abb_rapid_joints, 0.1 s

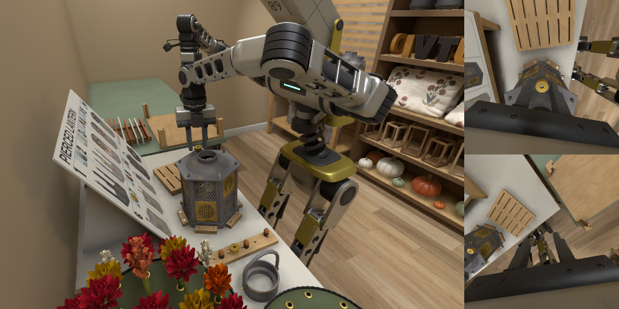R joints 127 81 -95 119 -68 114 -108, 307 -349 313, 0 0 -100, -48 -88 0, 45. L joints 117 -2 -113 84 -59 72 151, 407 -68 197, 0 0 -100, -97 24 0, 33. Torso joints 424. Base. Camera 654 588 546, -43 -76 -48, -87 49 0
T_ROB_R: MoveAbsJ [127.5,80.9,-95.2,119.1,-67.9,114.1,-108.4], vmax, fine, tool0;
T_ROB_R: g_MoveTo 45.2;
T_ROB_L: MoveAbsJ [117.2,-1.9,-113.3,83.7,-58.8,71.9,151.2], vmax, fine, tool0;
T_ROB_L: g_MoveTo 33.2;
Set_torso [423.6];
Set_base [0.0,0.0,0.0];

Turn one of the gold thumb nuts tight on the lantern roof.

T_ROB_L: MoveAbsJ [117.8,-2.0,-113.7,83.9,-58.1,71.6,155.6], vmax, fine, tool0;
T_ROB_L: g_MoveTo 14.2;
